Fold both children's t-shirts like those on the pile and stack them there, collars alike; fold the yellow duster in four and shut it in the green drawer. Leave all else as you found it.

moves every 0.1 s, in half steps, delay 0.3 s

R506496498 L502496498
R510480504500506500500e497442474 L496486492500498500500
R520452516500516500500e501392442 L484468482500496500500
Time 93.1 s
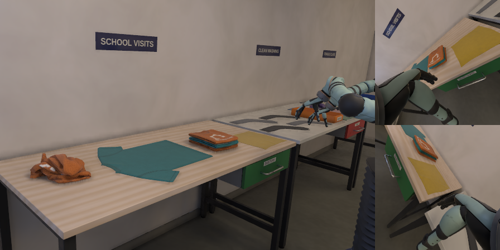C513 R705601728500600500406500535080t513490603i518589604m503590605e796537743 L654575639500600500594500465081t513510603i518411604m503410605e663543558

R528434523500522500500e517408438 L479454474500494500500
R531422527502526500500e529434443 L477446472500494500500
R533414533502532500500e535458453 L473440471500492500500
R535412537500534500500e541484471 L469436469500492502500
R535412537500532498500e538502485 L467438469500492502500
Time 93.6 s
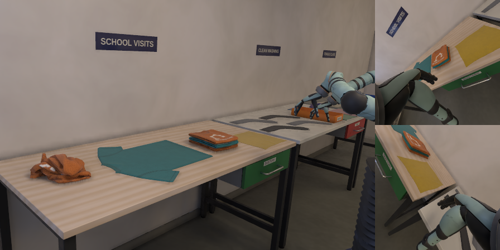C513 R710589733500600500413500550080t513490603i518589604m503590605e800516729 L649566635500600500595500468081t513510603i518411604m503410605e665538554

R535412535500532498500e530510495 L469438469500490500500
R533410535500532498500e522514502 L469436467500490500500
R533408535502532498500e512514508 L469436467500492502500
R533410535502534498500e502514512 L469438469500492502500
R533412535500534498500e494512516 L469436469500492500500
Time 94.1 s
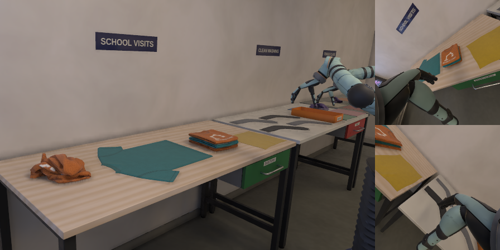C513 R719567743499600500431500572080t513490603i518589604m503590605e809515723 L641551627501600500597499476081t513510603i518411604m503410605e667533551

R533410535500532498500e486504512 L469436467500492500500
R535410537502532498500e480492504 L469436467500490502500
R535410535502534498500e476486500 L469438467500490502500
R535410535502534498500e470478495 L471438467500492502500
R533410535502532498500e464474493 L471438467500492502500
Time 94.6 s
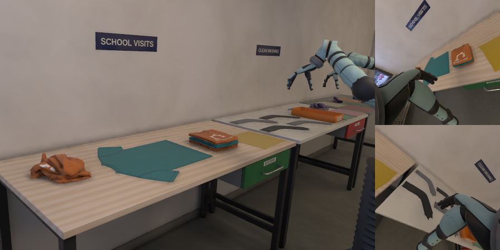C513 R729540754499600500460500592080t513490603i518589604m503590605e811517724 L631532618501600500599499485081t513510603i518411604m503410605e671524551

R533410535502532498500e460472491 L469436469500492502500
R533416535500532498500e454472489 L469438471500492502500
R522444522500522498500e464480493 L480458480500494502500
R508478508 L496484490
R504494500502502500500 L502496496
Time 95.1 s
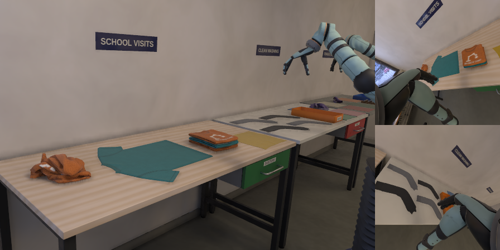C513 R737518763499600500487500599080t513490603i518589604m503590605e804511722 L622516611501600500600499492081t513510603i518411604m503410605e673519556

hold
hold
hold
hold
R502496496
R504494496 L504496494
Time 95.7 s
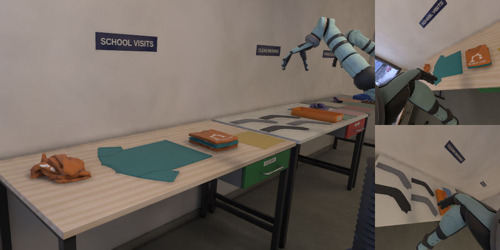C513 R739513765500600500494500600080t513490603i518589604m503590605e801509721 L620513609500600500600500494081t513510603i518411604m503410605e674517559

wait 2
R502498496
hold
B500501500
B502504499
B505508497
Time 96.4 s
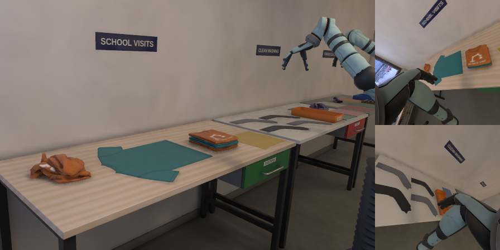C513 R739513765500600500494500600080t513490603i518589604m503590605e801509721 L621513609500600500600500494081t513510603i518411604m503410605e674516558

B508514495
B511519493
B514524491
B516528490
B519533489
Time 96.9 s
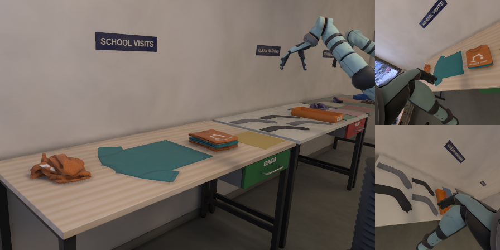C513 R736513762500600500496500600080t513490603i518589604m503590605e797508716 L616513607500600500600500492081t513510603i518411604m503410605e668517555

B522537487
B524541485
B526545484
B528548483
B530551482
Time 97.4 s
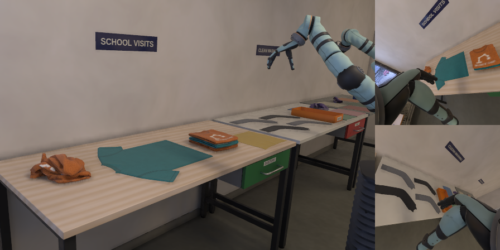C513 R727513751500600500500500600080t513490603i518589604m503590605e788509705 L600513602500600500599500488081t513510603i518411604m503410605e653517549

B532554481
R500496496 B533556481
B534558480
B535560479
B536561478
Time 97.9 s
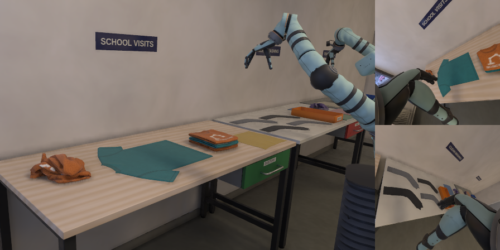C513 R709513733500600500507500600080t513490603i518589604m503590605e764509680 L571513593500600500598500480081t513510603i518411604m503410605e617517536

B536561478
B536561479
B536562478
B536561478
B535559479
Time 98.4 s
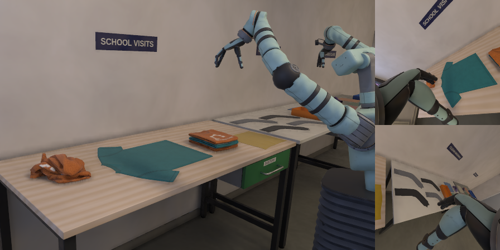C513 R690513716500600500515500599080t513490603i518589604m503590605e744509662 L542513587500600500596500473081t513510603i518411604m503410605e588516528

B535558480
B534557480
B532554481
B530552482
B528549482
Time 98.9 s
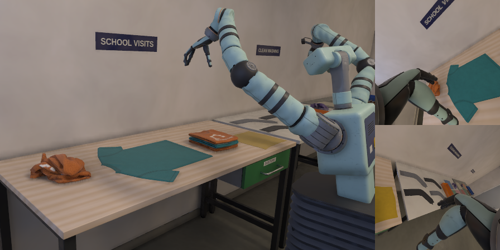C513 R668513699500600500523500597080t513490603i518589604m503590605e718509641 L510513584500600500594500465081t513510603i518411604m503410605e551516520

B527545483
B525542485
B522538487
B519534488
B517530490
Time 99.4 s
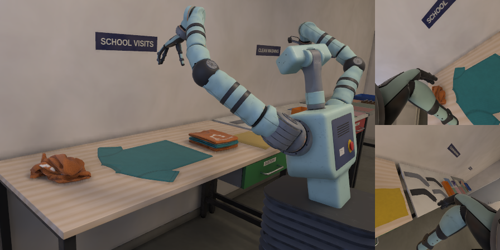C513 R650512687500600500530500595080t513490603i518589604m503590605e694509625 L484513582500600500591500459081t513510603i518411604m503410605e519516517

B515525492
B512520493
B508515494
B505510496
B503505498
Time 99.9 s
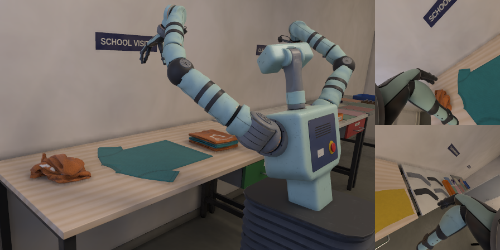C513 R636512680500600500534500594080t513490603i518589604m503590605e676509615 L466513582500600500589500455081t513510603i518411604m503410605e496516515

hold
hold
hold
hold
hold
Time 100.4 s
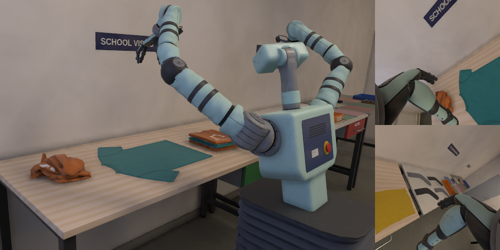C513 R635513679500600500535500594080t513490603i518589604m503590605e674509614 L464513583500600500589500454081t513510603i518411604m503410605e493516515

hold
hold
hold
R502498498
R504506502
R508528512496496502500
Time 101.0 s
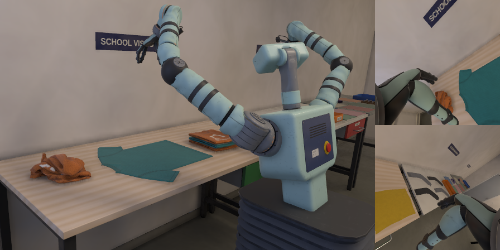C513 R635513679500600500535500594080t513490603i518589604m503590605e674509614 L464513583500600500589500454081t513510603i518411604m503410605e493516515

R510556524492492504500
R503586536488486506500e525556545
R485616542486478508500e523574558
R451636537484468508500e513590572
R407646524486458506500e490602582
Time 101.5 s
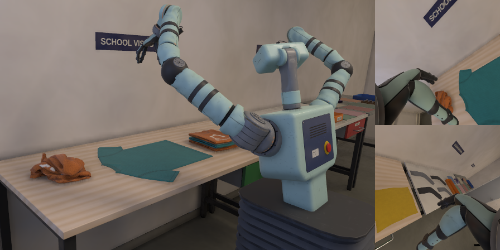C513 R636526684497600494528506596080t513490603i518589604m503590605e679517620 L464513583500600500589500454081t513510603i518411604m503410605e493517515

R362646499490446504500e464608587
R321634464494434506500e436610589
R291606428502426508500e408594580
R286580392508422508500e391572566
R297552362512420508500e377554552
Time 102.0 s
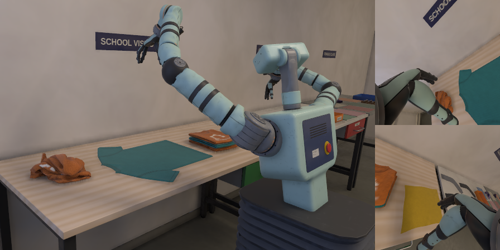C513 R611562689498598481490518598080t513490603i518589604m503590605e677539637 L464513583500600500589500454081t513510603i518411604m503410605e493517515

R325528348514424510500e377542536
R361516349516432512500e388528520
R399506366514444510500e406514508
R434500399510460508500e432506503
R467500439506476506500
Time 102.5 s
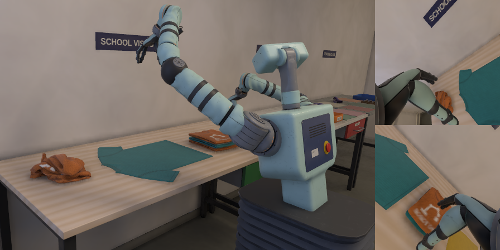C513 R554580652503600494422506562080t513490603i518589604m503590605e641558655 L464513583500600500589500454081t513510603i518411604m503410605e493516515

R488498476
hold
hold
hold
hold
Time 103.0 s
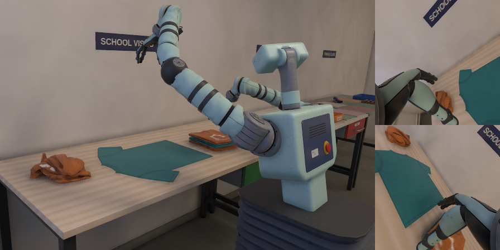C513 R544581637500600500411500545080t513490603i518589604m503590605e631558655 L464513583500600500589500454081t513510603i518411604m503410605e493516515

hold
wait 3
R498510500500498500500t500505501i500495501m500495500 L512536492500502500500t500495501i500505501m500505500
R496524502500496500500t500510501i500490501m500489500 L524578488t500490501i500510501m500511500
R492528500500494500500t500511501i500488501m500488500 L526590487500504500500t500489501i500512501m500512500
R492528500500494500500t500513500i500488500m500488500 L526588487t500487500i500512500m500512500
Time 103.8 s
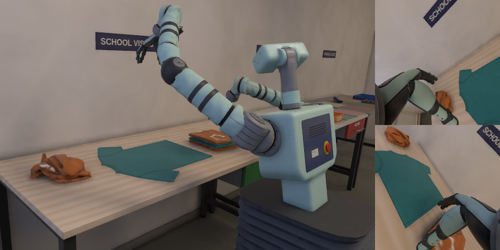C513 R544581638500600500411500545080t513490603i518589604m503590605e631559655 L465514583500600500589500454081t513510603i518411604m503411605e491518513

R494528502502494500500t500512500i500489500m500488500 L526588487500504498500t500489500i500511500m500512500
R494526502t500512500i500489500m500488500 L528590487t500488500i500511500m500512500
R494528500500496500500t500513500i500489500m500488500 L528588487498504498500t500487500i500511500m500512500
R494528500500494500500t500505500i500498500m500499500 L526588489t500495500i500502500m500501500e482544480
R494528502500494500500t501517497i500490498m500495499 L526588489500504498500t501483497i500510498m500505499e484544484
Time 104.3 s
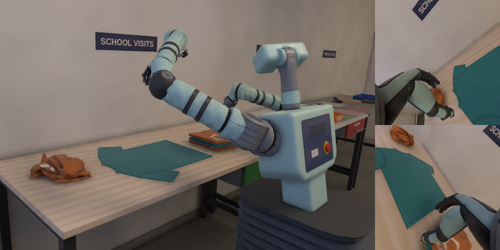C513 R542590638500600500408500540051t513507605i518571606m504572605e631566655 L471540580499600501587501451052t513493605i518429606m503428605e483530500

R492528502500494502500t500501500i500496500m500496500 L526588489500504498500t500499500i500504500m500504500e486542482
R494528502t500506499i500494499m500496499e496520498 L526588487500504498500t500495499i500505499m500503499e488542484
R494526502500496500500t501516495i500487497m500492498e496524494 L526588489t501485496i500512498m500507499
R494526500500494500500t500498500i500501500m500499500 L528586489500504500500t500502500i500499500m500501500
R494530500500494500500 L528588487
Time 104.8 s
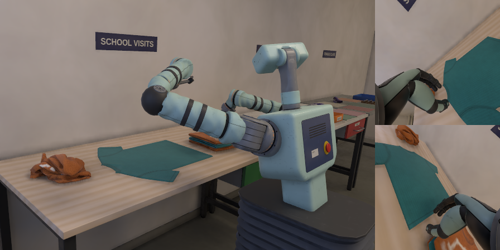C513 R540598639500600500407500536027t513522604i518560605m504563605e630571655 L478563577499600500586501448027t513478604i518440605m504437605e480538494

R494528502502494500500t499489503 L526588487500504498500t499510502
R494528502 L526588489500504498500
R492528502500496500500 L526588489500504500500
R494528502500494500500 L526588489500504500500
R494528500500494502500 L526586489500504500500
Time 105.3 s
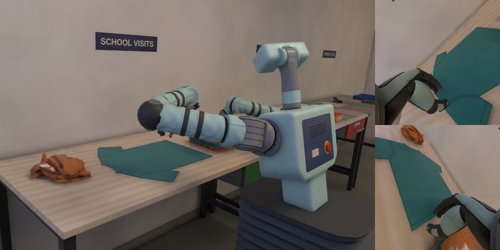C513 R538606640500600500405500531027t513520604i518559605m504560605e630577653 L485589574500600500584500445027t513480604i518440605m503440605e478549491

R494526502500496502500 L526580489
R498514500500498500500 L516548492500502500500
L506514496
hold
hold
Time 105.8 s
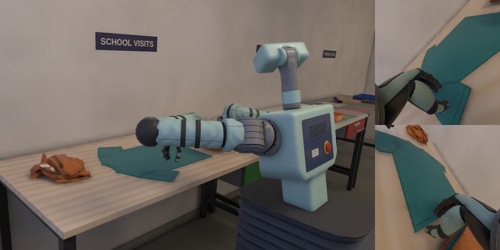C513 R535616641500600500404500526029t512518605i518560605m504560605e629583652 L492615571500600500582500442030t513482604i518440605m503440605e477564491

hold
hold
L500496502
hold
L502496500
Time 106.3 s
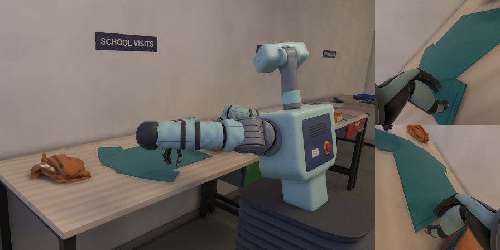C513 R535616641500600500403500526029t512518605i518560605m504560605e629583652 L492616571500600500581500442030t513482604i518440605m503440605e477564491

hold
hold
R496538498 L500536498
R492572498 L500570498
R494552498 L500552498
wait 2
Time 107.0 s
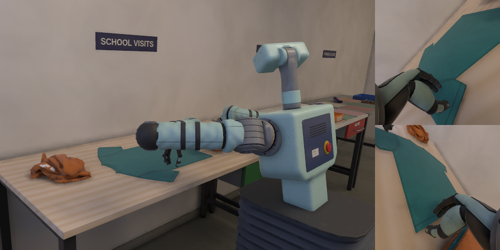C513 R534622640500600500403500526030t512518605i518560605m504560605e629588650 L492622571500600500581500442030t513482604i518440605m503440605e477569491

hold
R502498498
hold
L500500500
R502500498 L502500500
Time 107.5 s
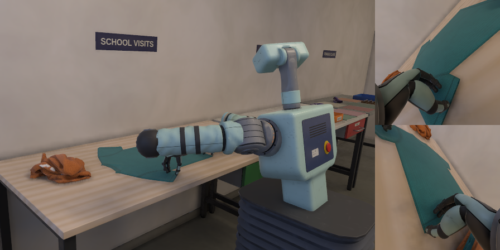C513 R534626640500600500403500526030t512518605i518560605m504560605e629589650 L492626571500600500581500442030t513482604i518440605m503440605e477571491

R502500498 L502500498
hold
hold
hold
R502500500 L502500500
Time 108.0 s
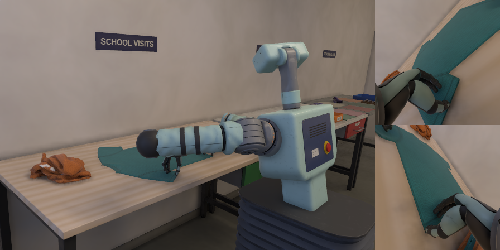C513 R534627640500600500403500526030t512518605i518560605m504560605e629590650 L492627571500600500581500442030t513482604i518440605m503440605e478571491

R502502500 L502502500
L502500498
hold
hold
hold
hold
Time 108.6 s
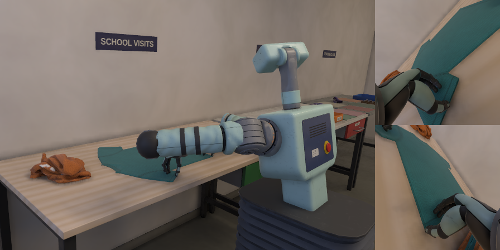C513 R534627640500600500403500526030t512518605i518560605m504560605e629590649 L492627571500600500581500442030t513482604i518440605m503440605e478572491

R500500498 L502500500
R500502498 L502502500
R502500498 L502500498
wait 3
Rm500501501
Ri500501501
R502502498 L502500500m500500501
Rt501499499 Lt500501501
L500500498i500500501
hold
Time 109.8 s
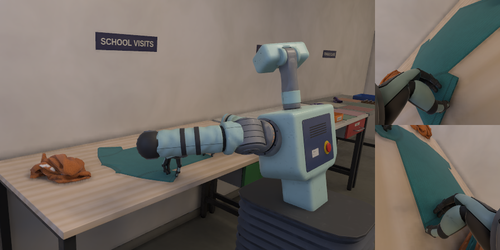C513 R534628640500600500404500526030t512518605i518560605m504560605e629590649 L492628571500600500581500442030t513482604i518439605m503440605e478572491

Lm500499500
Rt500500501
Rt499504501i500493500m500495500 Lt500493500i500507500m500506500
Lm500505500
Rt500505500i500493500m500494500 Li500508499m500506499
Rt500505500i500492500m500494500 Lt500493499i500508499m500506499
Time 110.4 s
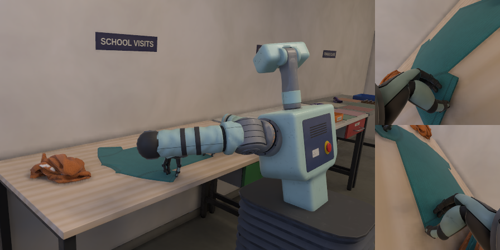C513 R534628640500600500404500526030t513517604i517560606m504561605e629591649 L492628571500600500581500442029t513482605i518440606m504439605e478572491

Rt500505500i500492500m500494500 Lt500494499i500507499m500505500
Rt500505500i500492499m500494500 Lt500494500i500506500
Rt500505500i500491499m500494500 Li500505500m500504500
Rt500505500i500492499m500494500 Lt500496500i500505500m500505500
Rt500505500i500493499m500494500 Lt500494499i500506499
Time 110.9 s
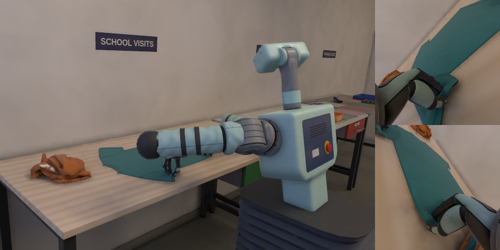C513 R534628640500600500404499526014t513524605i518551606m504552606e629591649 L492628571500600500582500442011t512473604i518450605m504448605e478572491

Rt500506500i500493499m500494500 Lt500494499i500506499m500505500
Rt500506499i500494498m500494499 Lt500494500i500506499m500505500
Rt500508499m500494499 Lm500505500
Rt500511496i499494497m500496498 Lt500499499i500506498m500505499
Rt502526489i498485493m501492496 L502502500i499502499m500506499
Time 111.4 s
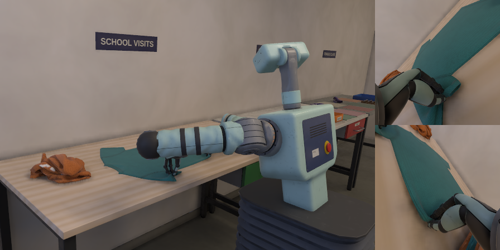C513 R534628640500600500403500526001t513529606i518542605m503543606e629591649 L492628571500600500581500442000t512468605i518456606m504455605e478572491

Rt505538479i496476486m501487492 Lt501489496i499507497m500503498
R502502500t506541476i496474484m501486492 Lt503474490i497515493m501507496
Lt505462480i497524487m501511493
Lt506459476i496526485m501513492
hold
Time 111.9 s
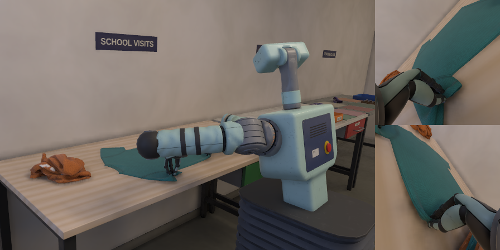C513 R534628640500600500403500526000t513530605i518541605m504542605e629591649 L492628571500600500581500442000t512468605i519457605m503457605e478572491

Li496526484
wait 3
Li496525485
hold
hold
R502500498 L502498496
R504494496 L504492494
R506490494 L504486494
R508486494 L506482494498498500500
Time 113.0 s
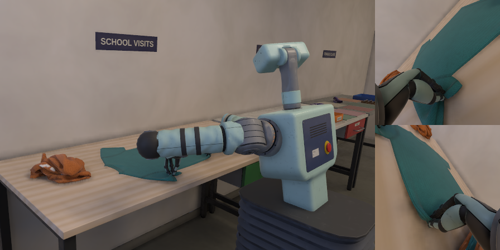C513 R534628640500600500403500526000t513530605i518541605m504542606e629591649 L492628571500600500581500442000t511466605i518459605m503457605e478572491

R514486488 L512484488496502496500
R524492476500502500500 L522490478492506490500
R531494471500504500500 L531492473490508488500
R533494471498506500500 L531492471490508488500
R533496471 L531494471488508486500
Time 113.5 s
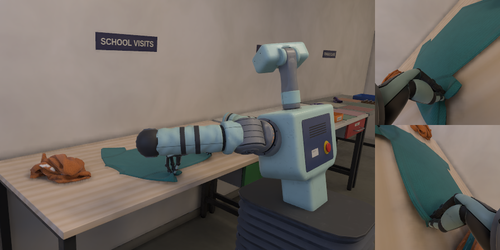C513 R536626638500600500404500526000t513530605i518541605m504542606e631589650 L494625569502600498581497441000t511465605i518459605m503457605e477569490

R531496469500504500500 L531494471488508486500
R522494478 L522494478492506490500
R510496490
hold
hold
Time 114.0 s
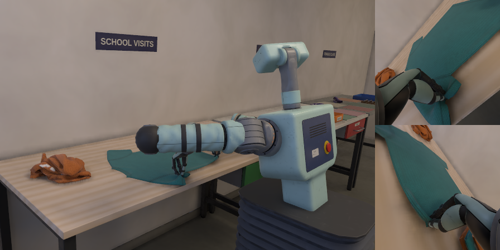C513 R544625631499600500405499530000t513530605i518541605m504542606e636589650 L502624561513598488575483437000t511465605i518459605m503457605e477566487

R502498498
hold
R502496500500502498500 L500494500498502500500
R498492502498504496500 L494482508496502496500
R496490502498506492500 L486470516496504494500
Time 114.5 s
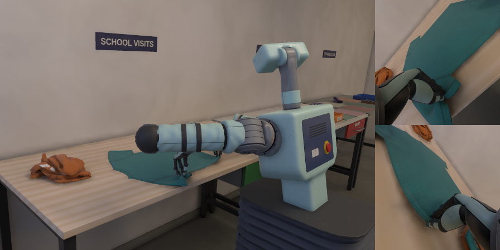C513 R545625629500600500405500531000t513530605i518541605m504542606e637589650 L503624561515598487574480436000t511465605i518459605m503457605e477565486

R496490504498508492500 L482466520496504494500
R496488504496510492500 L482464520494504494500
R496488504496510492500 L484464520494506494500
R496488504498508492500 L484466520496504494500
R496488506498510492500 L482472520496502496500
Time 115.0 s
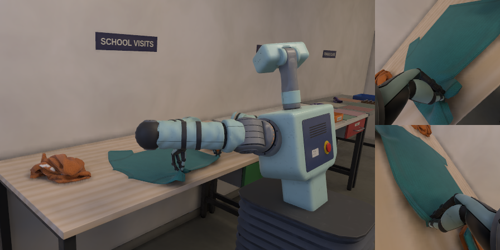C513 R544624630505600498406505535000t513530605i518541605m504542606e633587651 L500619564518597483572475435000t511465605i518459605m503457605e477562488

R492490508496512492500 L480476522496504498500
R492490508496514492500 L480478522498504498500
R492490508496514494500 L480478522498502498500
R492490508496512494500 L482478522496502498500
R492490508496512492500 L482480522496502496500
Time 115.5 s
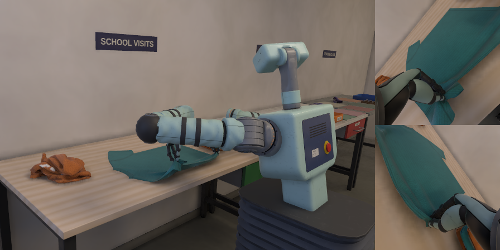C513 R543621632512599494411514544000t513530605i518541605m504542606e627583652 L495611569522595478568469433000t511465605i518459605m503457606e477559492

R490490510494516492500 L475484526498502496500
R488492512494518490500 L471488529498502498500
R486492514494518490500 L471490529496502498500
R486492514492518492500 L473492527496504496500
R490496514492516492500 L473502527498504498500
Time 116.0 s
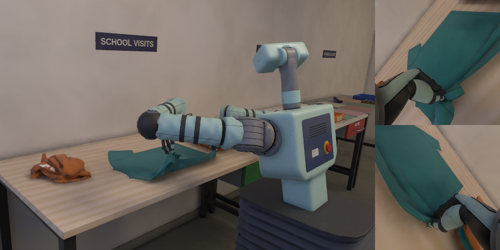C513 R540619635519597486421524556000t513530605i518541605m504542606e620579652 L488606577525593474565464433000t511465605i518459605m503457606e477558500

R490500512494514494500 L473512527500504502500i496524485
R490500510496514494500 L473516527500504502500
R490502510494514494500 L473516527502504500500t508462476
R490502512494512496500 L473516525502504502500
R490502510496512496500 L473516525502504502500
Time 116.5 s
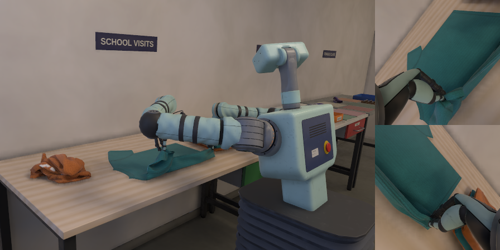C513 R536619639524594476433534566000t513530605i518541605m504542606e614576651 L479607585526592470561460432000t510464604i518460605m503456606e478560508

R494502508496512496500 L480520522t508463477
R494504508498510498500 L482524518500504502500m502516491
R494504508498508500500 L484524518
R494504508498510500500 L484524518502502502500m502516491
R494504506498510498500 L484524516502504500500t509463477
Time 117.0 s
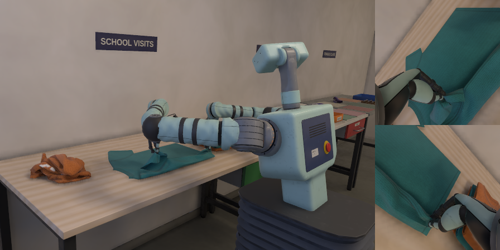C513 R533620641526591469443541571000t513530605i518541605m504542606e610576649 L472613592526592469559460430000t510463604i518462604m503455606e479565515

R494504506498508498500 L484524516
R494506506498510498500 L482524516500502502500
R496504506498510498500 L486522516500504502500
R500500504 L494512508
R502498500
